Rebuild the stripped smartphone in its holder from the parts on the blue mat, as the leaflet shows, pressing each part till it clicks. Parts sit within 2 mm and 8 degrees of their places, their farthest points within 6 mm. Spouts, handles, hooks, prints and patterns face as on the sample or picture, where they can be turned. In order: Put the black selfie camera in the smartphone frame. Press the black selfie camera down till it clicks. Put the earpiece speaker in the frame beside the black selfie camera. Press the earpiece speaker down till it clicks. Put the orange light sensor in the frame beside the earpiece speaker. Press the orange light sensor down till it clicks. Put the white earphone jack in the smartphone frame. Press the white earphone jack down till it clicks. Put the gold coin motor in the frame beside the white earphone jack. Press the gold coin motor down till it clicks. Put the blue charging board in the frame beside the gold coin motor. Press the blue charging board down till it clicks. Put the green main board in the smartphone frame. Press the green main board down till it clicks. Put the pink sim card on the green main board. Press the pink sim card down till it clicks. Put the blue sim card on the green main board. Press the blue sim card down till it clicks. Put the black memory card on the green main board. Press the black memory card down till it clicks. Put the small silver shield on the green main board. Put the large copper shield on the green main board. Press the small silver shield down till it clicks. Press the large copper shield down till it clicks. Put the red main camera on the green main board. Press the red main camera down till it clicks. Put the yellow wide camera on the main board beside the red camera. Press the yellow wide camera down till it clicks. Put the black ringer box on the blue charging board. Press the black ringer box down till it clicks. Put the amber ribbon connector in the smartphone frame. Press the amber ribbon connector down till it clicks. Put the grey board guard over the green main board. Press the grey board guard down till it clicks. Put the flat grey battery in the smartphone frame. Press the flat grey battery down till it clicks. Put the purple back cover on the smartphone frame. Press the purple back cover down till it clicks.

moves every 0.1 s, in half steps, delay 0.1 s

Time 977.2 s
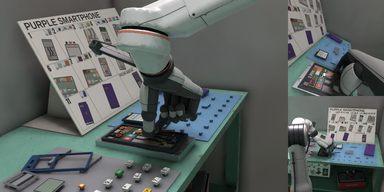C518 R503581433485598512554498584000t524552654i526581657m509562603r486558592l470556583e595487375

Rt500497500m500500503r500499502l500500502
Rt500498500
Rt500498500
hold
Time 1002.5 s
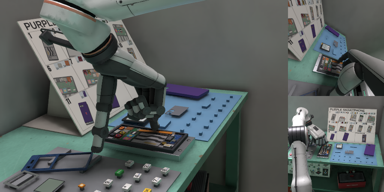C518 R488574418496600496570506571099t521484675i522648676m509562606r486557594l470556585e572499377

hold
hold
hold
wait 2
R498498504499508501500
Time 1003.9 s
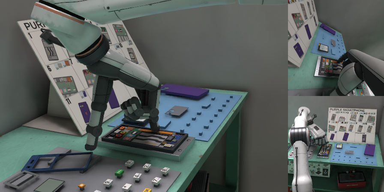C518 R486574420496600497579505561099t522484675i522647676m509562606r486557594l470556585e567504380

R506476494i500501500
R507482493
R509490495
R506496497
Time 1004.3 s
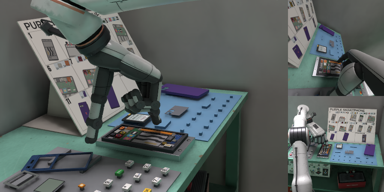C518 R487570419495600497579506561100t521484675i522649676m509562606r486557594l470556585e568503379

hold
Rt500504501i500496501
hold
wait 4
R506498503500498500500t500507500i500490501
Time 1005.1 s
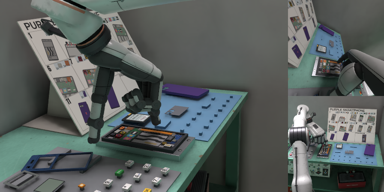C518 R487570419496600497579505561094t522488676i522645677m509562606r486557594l470556585e569502379

R508496503t500513500i500485501
R510496504501498501500t500513500i500485500
R511498506503496503500t500512500i500488500
R513500507503494503500t500513500i500487500
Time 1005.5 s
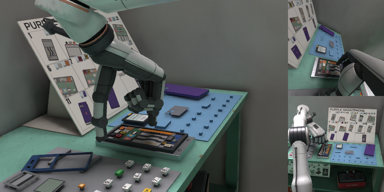C518 R489569420495600498578505562072t522502676i522628678m509562606r486557594l470556585e570501379

R511498509503494503500t500514500i500486500
R510496507503494503500t500512500i500487495
R510498507t500510498i500488487
R513498507504496502500t500509492i502488480
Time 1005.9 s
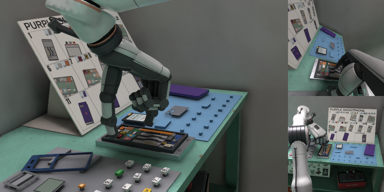C518 R490569421493600499575506566048t522517676i522611675m509562606r486557594l470556585e574498378

R513498507504494502500t500510485i501490484
R511496506503494503500t500507486i501490492
R511498509503494503500i501490498
R511498509504494502500t501506492i501488500
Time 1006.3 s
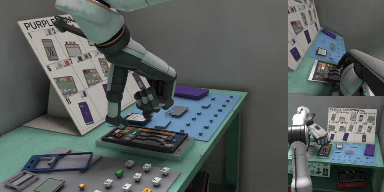C518 R492570423492600501572505569029t522529662i524597657m509562606r486557594l470556585e578495377

R511498506503494500500t502511494i501489500
R511498506503494500500i501495500
R511498509503496503500t502508498i501496499
R513498507503496503500t501506499
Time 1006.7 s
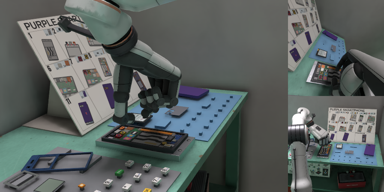C518 R494570425491600503569504572014t524539655i525586657m509561605r486557594l470556585e581493377

R513498507504494502500t500509500
R511498506504494502500t500500499i500497499r500500499
R510498507504494502500t500505497i501490496m500500497r500500497l500500497
R511498509504494502500t500502500i500499500m500501500r499500500l500500499
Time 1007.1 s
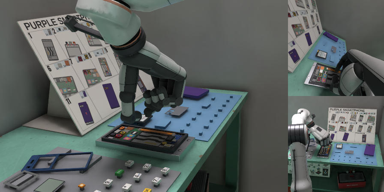C518 R496570427489599506565503576005t524545653i526582655m509561605r486557593l470556584e586491376

R513498507504496502500t500504501r500500501l500500501
R511498506504496502500t500500501i499502501l500500502
R510498507504494502500t501507497i501493497m500500497r500501497l500500498
R511500509504494502500t500502500i500501500m500500501r499500500l501500500
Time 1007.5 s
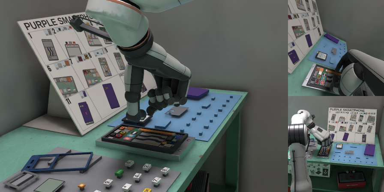C518 R498570428488599508562501578001t525549653i526581655m509562604r486557593l470556584e590489376

R513500507503494503500m500500501r500500501
R511498506503494503500i499505502
R513500507503496500500
R513500507503496500500
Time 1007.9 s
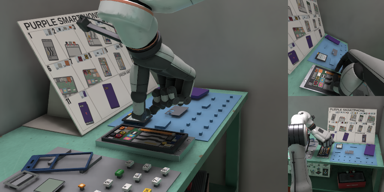C518 R500570430486599510559500581001t525550654i526583656m509562605r486557594l470555585e593488375

R510500507504494502500
R510502507
R510502507503498500500
R508504506501498501500
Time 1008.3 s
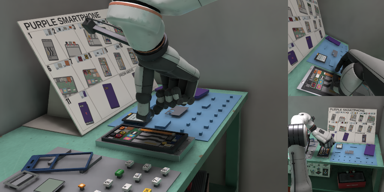C518 R502571432486598511557499582001t525550654i526583656m509562605r486557594l470555585e595486375

R507504504
hold
R503500500
hold
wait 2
